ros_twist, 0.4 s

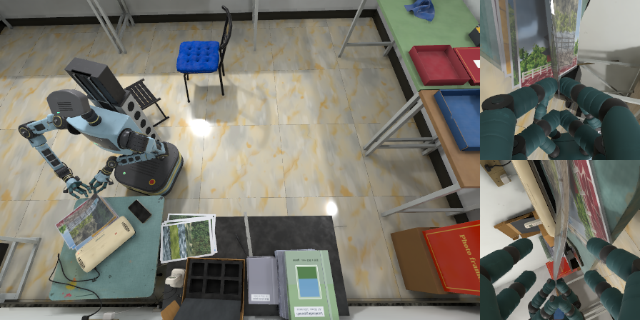R 391 -165 60, 39 90 -19, -42 -1 -91, 50, tips 19 -33 131, 19 33 131, -19 33 131, -19 -33 131. L 344 -93 88, 83 -35 -42, 39 -17 91, 0, tips 19 5 132, 19 -10 132, -19 -5 131, -19 5 131. Base. Camera 471 968 1462, -40 -15 -90, -31 95 -2

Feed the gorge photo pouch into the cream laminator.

right_twist: {linear: {x: 0.000, y: 0.000, z: 0.000}, angular: {x: 0.00, y: 0.00, z: 0.00}}
right_gripper: {position: 0.050}
right_thumb: {thumb_x: 0.000, thumb_y: 0.000, thumb_z: 0.000}
right_index: {index_x: 0.000, index_y: 0.000, index_z: 0.000}
right_middle: {middle_x: 0.000, middle_y: 0.000, middle_z: 0.000}
right_ring: {ring_x: 0.000, ring_y: 0.000, ring_z: 0.000}
left_twist: {linear: {x: 0.001, y: 0.000, z: 0.002}, angular: {x: 0.00, y: 0.00, z: 0.00}}
left_gripper: {position: 0.000}
left_thumb: {thumb_x: 0.000, thumb_y: 0.000, thumb_z: 0.000}
left_index: {index_x: 0.000, index_y: 0.000, index_z: 0.000}
left_middle: {middle_x: 0.000, middle_y: 0.000, middle_z: 0.000}
left_ring: {ring_x: 0.000, ring_y: 0.000, ring_z: 0.000}
cmd_vel: {linear: {x: 0.000, y: 0.000}, angular: {z: 0.000}}
